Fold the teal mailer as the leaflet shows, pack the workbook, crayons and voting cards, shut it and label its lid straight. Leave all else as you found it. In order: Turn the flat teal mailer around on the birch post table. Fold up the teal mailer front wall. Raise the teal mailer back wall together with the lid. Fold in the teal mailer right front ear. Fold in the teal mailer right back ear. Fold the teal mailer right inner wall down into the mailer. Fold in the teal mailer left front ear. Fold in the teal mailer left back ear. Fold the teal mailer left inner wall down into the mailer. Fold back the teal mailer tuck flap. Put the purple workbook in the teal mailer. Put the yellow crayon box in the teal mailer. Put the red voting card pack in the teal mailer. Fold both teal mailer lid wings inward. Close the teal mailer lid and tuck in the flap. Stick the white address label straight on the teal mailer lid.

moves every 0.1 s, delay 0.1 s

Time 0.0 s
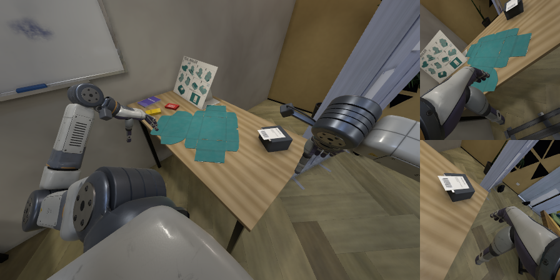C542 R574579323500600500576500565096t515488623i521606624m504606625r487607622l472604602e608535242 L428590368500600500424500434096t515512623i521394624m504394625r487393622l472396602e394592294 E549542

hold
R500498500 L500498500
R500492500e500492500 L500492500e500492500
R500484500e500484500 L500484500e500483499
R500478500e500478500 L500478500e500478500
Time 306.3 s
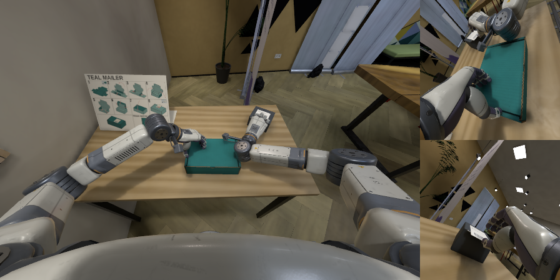C552 R560624384542557571531418547025t515527624i521567625m504567625r487568622l473570609e599587300 L483627343505600494418501443071t516496624i521411625m504410625r487410622l472409608e392595289 E500552

R504506500488500505500 L499502500500500500500
R503512502492500504500 Lm499500500
R504515506495500502500
R507511511 Lt500499500
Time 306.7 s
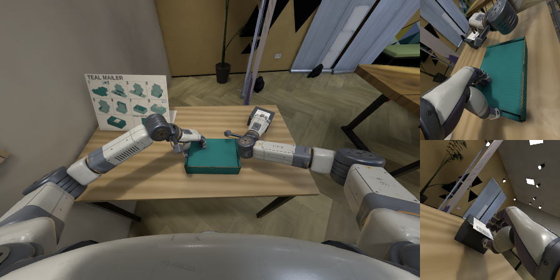C552 R561628384538569562536427559025t515527624i521567625m504567625r487568622l473570609e602586299 L483628343505600494418501443072t514498624i521411625m504410625r487410622l472409608e392595289 E500552

R508506514
R507503512e499496503 Lt500498500
R505501508 Lm500501501
R502500504
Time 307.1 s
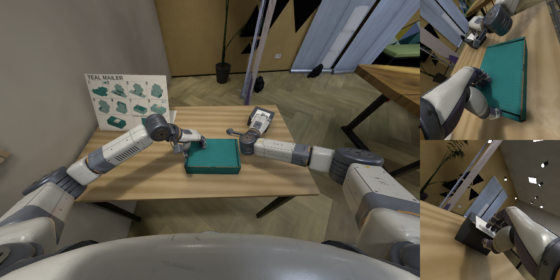C552 R565630390538570561536428559025t515527624i521567625m504567625r487568622l473570609e601586300 L483628342505600494417501444072t515497624i521411625m504410625r487410622l472409608e392595289 E500552

Lt501498500
hold
Lm500501500
hold
R500500500
hold
R500500499
Lm500502500
R499500500
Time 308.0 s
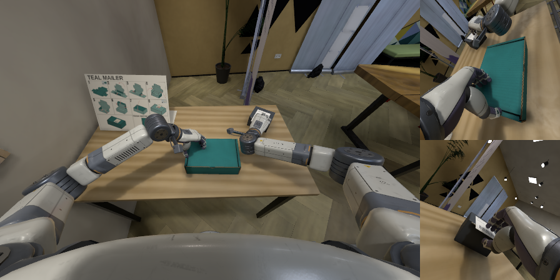C552 R565630390538570561536428559025t515527624i521567625m504567625r487568622l473570609e601585300 L483628343505600494417501443070t515496624i521411625m504410625r487410622l472409608e392595289 E500552

hold
Rt500505500i500496500m500495500r500495500l500495500
Ri500495500
Rt500505500i500495500m500495500r500495500l500495500
Rt500504500i500495500m500495500r500495500l500495500
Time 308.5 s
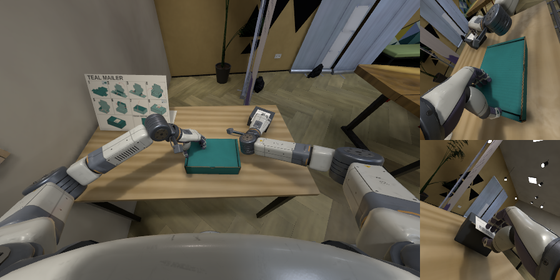C552 R565630390538570561536428559017t515531624i521563625m504563625r487564622l473566609e601585300 L483628343505600494418501443070t515496624i521411625m504410625r487410622l472409608e392595289 E500552

Rt500504500i500495500m500495500r500495500l500495500
Rt500504500i500495500m500495500r500494500l500495500
Rt500504500i500495500m500495500r500494500l500494500
Rt500504500i500495500m500495500r500494500l500494500
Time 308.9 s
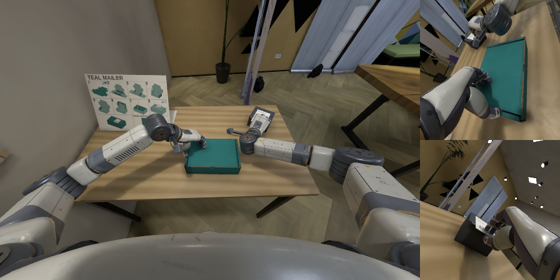C552 R565630390538570561536428559008t515535624i521558625m504558625r487558622l473561609e601585300 L483628343505600494418501443070t515496624i521411625m504410625r487410622l472409608e392595289 E500552

Rt500505500i500494500m500499500r500495500l500494500
Rt500503499i500497500m500498499r500495500l500495500
Rt500507497i499498498m500497498 Lt500499501
R501501501t501509497i499497498
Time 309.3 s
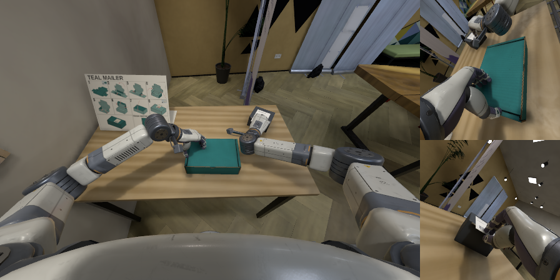C552 R564630390538569561536428559005t515535625i521554626m504556626r487551622l473553610e601585300 L483628343505600494418501443070t515496624i521411625m504411625r487410622l472409608e392595289 E500552

Rm500497499r501498499
hold
Lm500499500
Rt501510497i500497499r500498499
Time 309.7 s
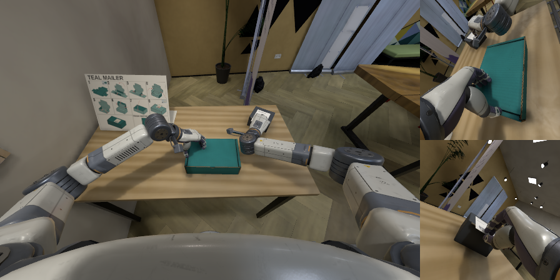C552 R565630390538569561536428559003t515536625i521553625m504555625r488551622l473552610e601585300 L483628343504600494418500443069t515495625i521411625m504412625r487410622l472409608e392594290 E500552

Rt501511497 Lt500500499
R500500500t501512496i500496498m500497498
R499490498 Lt500501499m500498500
R497477493t501512496i500495498m501495498l500499500
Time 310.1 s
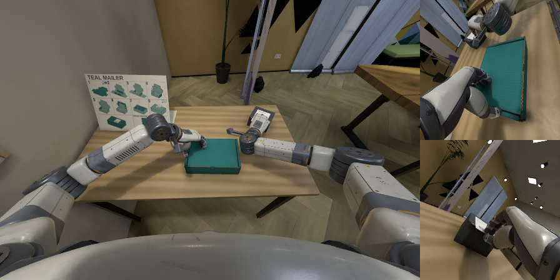C552 R565629389538569561536428559001t515538624i521553625m504555625r487551622l473552610e601585300 L483628343505600494418500443069t515495624i521411625m504412625r487410622l472409608e392594289 E500552

R497465482501497500500t500509497i500494498r501496498e518485495
R499458473503494500500i499493498r500498499e527480489
R498459466504492499500t500506498e529482484
R494465462504491499500e525485483 Lm500497500
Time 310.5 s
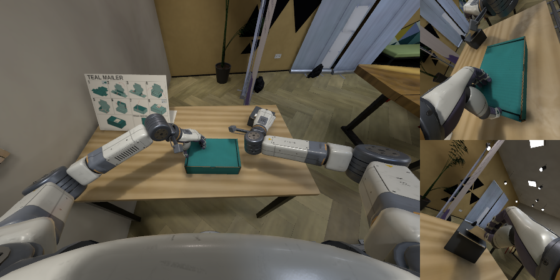C552 R563611379533567566531426559000t515541623i521552625m505553625r488548621l473551610e612578296 L483627343505600494418501443070t515496624i521411625m504411625r487410622l472409608e392594289 E500552

R481475462505490499500 Lm500497501
R467486465505489498500 Lt500500501
R458496468504490498500
R455501471504490499500e482514510
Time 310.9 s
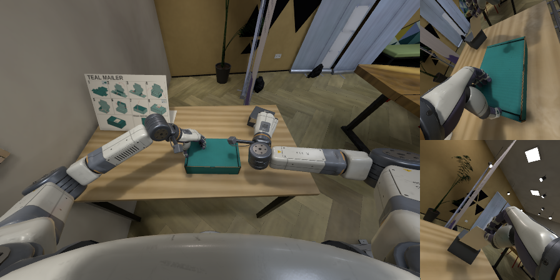C552 R553604365525562574522422558000t515541623i520552625m505553625r487548621l473551610e615577293 L482627343505600494418501443070t515496624i521411625m504410625r487410622l472409608e392594289 E500552

R453503472504490499500e478515513
R454503472505491499500e475518512
R453503472504491499500e474528504 Lm499498500
R453503472504490499500e474537493
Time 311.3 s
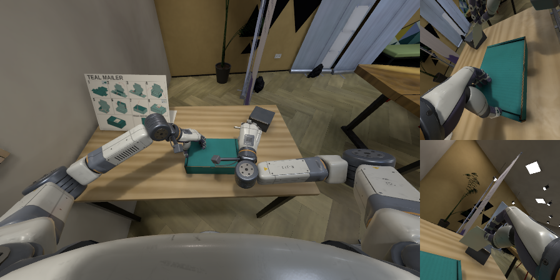C552 R533604353516557581512418555000t515541623i520552625m505553625r487548621l473551610e606584298 L483627343505600494418501443070t515495625i521411625m504410626r487410622l472409608e392594289 E500552

R454503472504490499500e474542486 Lm499499500
R456503473504491499500e474542482 Lt499501499
R463502477504492499500e477530487
R473501484503494499500
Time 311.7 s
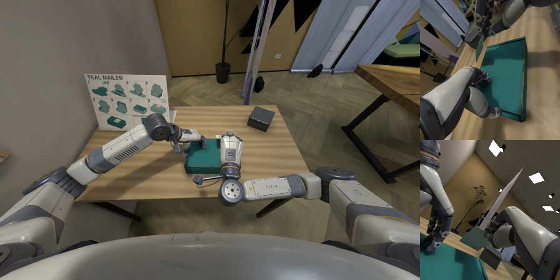C552 R513605341505552585504415552000t515541623i520552625m505553625r487548621l473551610e594601293 L483627343505600494418500443071t515496624i521411625m503410625r487410622l472409608e392594289 E500552

R485501492
R495501498 Lt501500500m501500500
hold
hold
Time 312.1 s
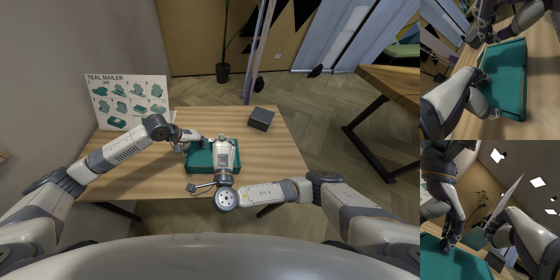C552 R507605338502550586501414550000t515541623i520552625m505553625r487548621l473551610e589605292 L483628343505600494418501443071t515496624i521411625m504410625r487410622l472409608e392594289 E500552

R501506501
R502512500500501499500 Lt500499501
R502513500 Lm500501501
R501511500
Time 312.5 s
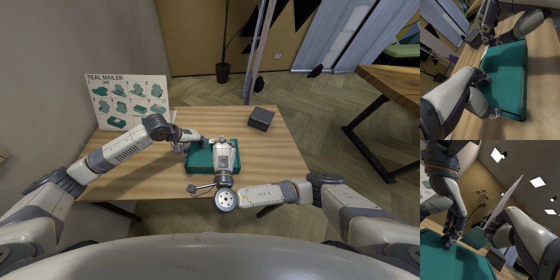C552 R508609338504550586501414550000t515541623i520552625m505553625r487548621l473551610e589606291 L482627343505600494418501443071t515496624i521411625m504410625r487410622l472409608e392594289 E500552

R500509501
R500508501 Lm500501500
R500506500t501506498i500493497m500498499
R500505499
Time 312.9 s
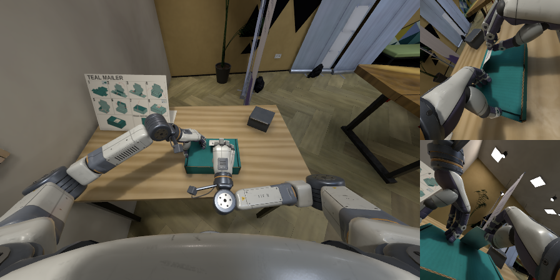C552 R508613338503550586501414550000t515541623i520552625m505553625r487548621l473551610e590607289 L483627343505600494418501443071t515496625i521411625m504410625r487410622l472409608e392594289 E500552

R500505497498500500500
R499507494496500500500e499501499
R499510492495500500500e499502498 Lt500499499
R499513491495500501500e499504496
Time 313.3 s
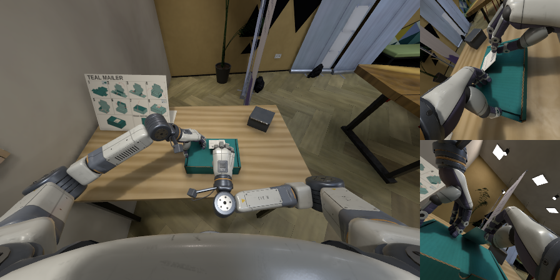C552 R508616336503554584501416554000t515540624i521551625m504553625r487548621l473551610e589608288 L483628343505600494418501443071t515496625i521411625m504410625r487410622l472409608e392594289 E500552

R499515491494500501500
R499516493494500500500 Lm500502500
R499515495494500500500
R500514496495500500500
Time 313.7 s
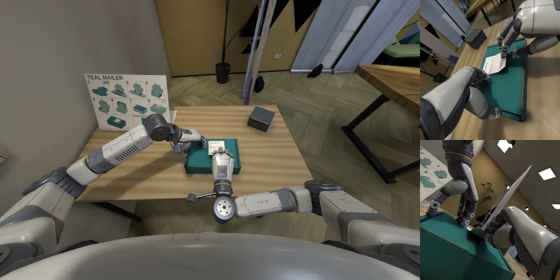C552 R507622332503561579501421561000t515540624i521551625m504553625r487548621l473551610e589610286 L483628343505600494418501443070t515496624i521411625m504410625r487410622l472409608e392594289 E500552

R500510497496500500500
R500508498 Lt500500501
R500505500499500500500
R500502501499500500500
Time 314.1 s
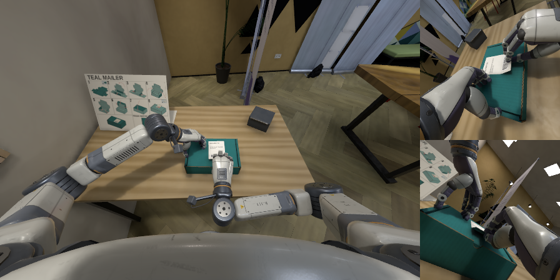C552 R507626331503564577502423564000t516540624i521551624m504552624r487549621l473551610e589611285 L483627343505600494418501443070t515495624i521411625m504411625r487410622l472409608e392594289 E500552

Lm499500500
Rm500499500r501498499 Lm500499500
L500501500
L500494500
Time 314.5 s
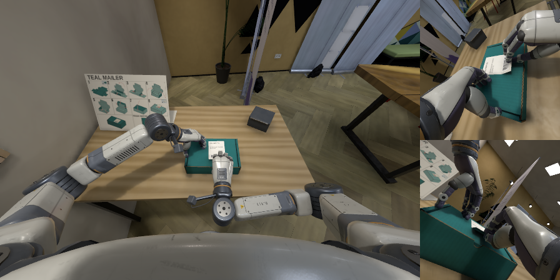C552 R507626331503564576501424564000t516539624i521551624m504552625r487550621l473551610e589611284 L483627343504600494418500443069t515495625i521411625m504411625r487410622l472409608e392594289 E500552

L502487501m500499500
L511487504501500499500
L522493507
L527502508501500499500
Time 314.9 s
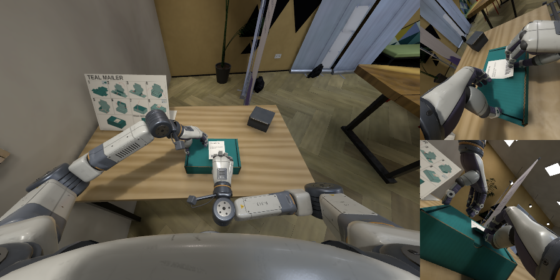C552 R507626331503564576501423564000t516539624i521551624m504552625r488550621l473551610e589611285 L486623343505600495418501443070t515496625i521411625m504411625r487410622l472409608e393594291 E500552

L527507508501500499500
L517512505501500499500
L507514502
L501513500
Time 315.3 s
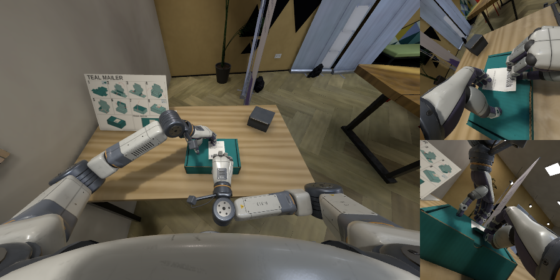C552 R507626331503564576501424564000t516539624i521551624m504552625r488550621l473551610e589611284 L495627346506600496417503444070t515496625i521411625m504411625r487410622l472409608e401597296 E500552

Ri500496498r501497498 L500509500
Rm499500500 L499511500
Rt501509497l500499500 L499513500
Rr500498499 Lm500498501
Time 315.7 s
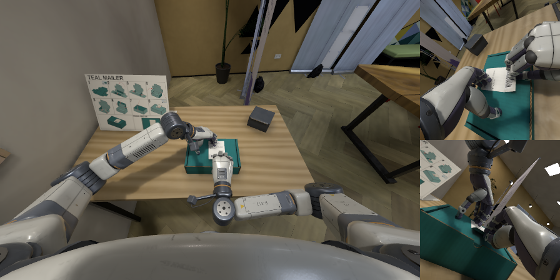C552 R507626332503564577501423564000t516539624i521551624m504552625r488550621l473551610e589611285 L495628347507600497418504444071t515497625i521411625m504413624r487410622l472409608e402598296 E500552

L498514499t500498500
Lm500497502
Lm500496502
Rr501497498 Lt501497500
Lm500495502
Rt501506498i499496499r500498499
R499500500t500502500i500499500r500499500 Lt501496500
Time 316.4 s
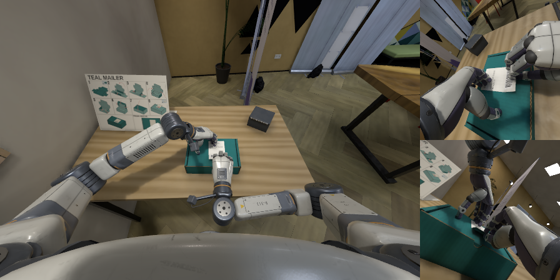C551 R507626332503564577501423564000t516539624i521551624m503553625r488550621l473550610e589611285 L495628347507600498418504444071t515497624i521411625m504412624r487410622l472409608e402598296 E500552

R499500500500499501500t500499500i500501500m500501500r500501500l500501500 Lm500494502
R499500500t500497500i501503500m500504500r500503500l500504500 Lm500494503
R500499500t501495499i500506500m500506500r500506501l500505500 Lt501496501
R499497498t500485499i500514500m500514500r500517501l500520500 Lm500494503
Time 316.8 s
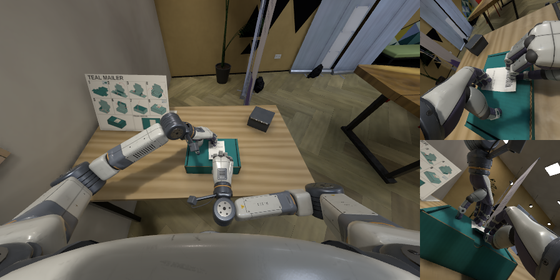C552 R507626332502564577501423564002t515537624i522553624m503555625r488552621l473552609e589611285 L495628347507600498418505444071t515497624i521411625m504412625r487410622l472409608e402598296 E500552

R499497495t500484499i500514500l500519500 Lt501495501m500493502
R499496491t500485499i500511501m500510500l500512500 Lm500492502
R500496488t499488500r500505500l500505499 Lt500494501
R500496488e500507489 Lm498493502
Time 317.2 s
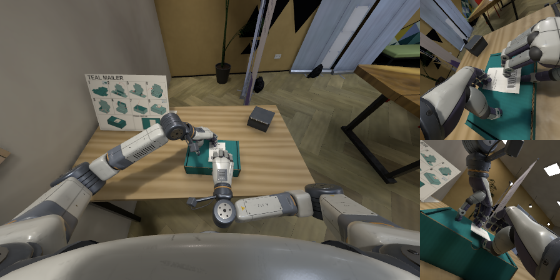C551 R507624330502564577502423564031t516522623i522568625m503568625r488568622l473570610e589611285 L496628347507600498417505444072t516497624i521411625m506410625r487410622l472409608e402598296 E500552

R500497491e500509486
R500496491t499497500e500508487 Lt500495500m498494501
R500493490t499498501e499507489
R500492495t500504501e499506491 Lm497495501
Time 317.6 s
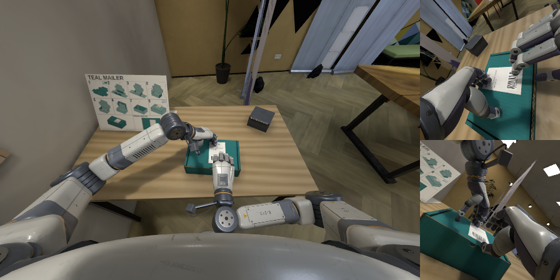C551 R507622324502564577501423564038t515516624i521569625m503570625r488570622l473572609e589615279 L496628347507600498417505444071t515496624i521411625m505409626r487410622l472409608e402598296 E500552

R500493500t500507501e499504493
R500496502t500507500e500502496
hold
Lm497496501
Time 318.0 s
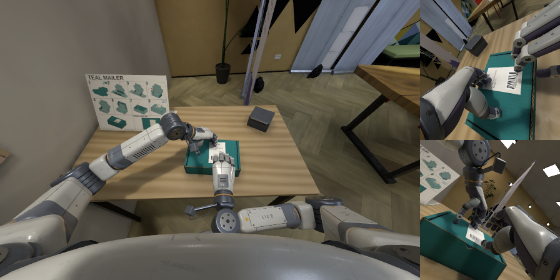C551 R507619323502564577501423564030t515524624i521569625m503570625r488570622l473572609e589616277 L496628347507600498417505444071t515496624i521411625m504409625r487410622l472409608e402598296 E500552

hold
hold
Lt501494501m498498502
R500501504 Lm499499502
R500502505 Lm499501502
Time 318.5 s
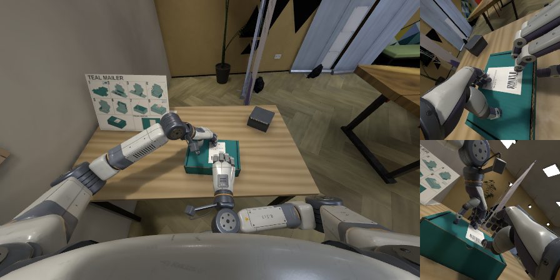C551 R507619323502564577501423564030t515524624i521569625m503570625r488570622l473572609e589616277 L496628347507600498417505444073t515497624i521411625m503407625r487410622l472409608e402598296 E500552

Lm500502501
Lm500503501
Lt500493500m500504501
Lm500505501
R500499503 Lm500506501
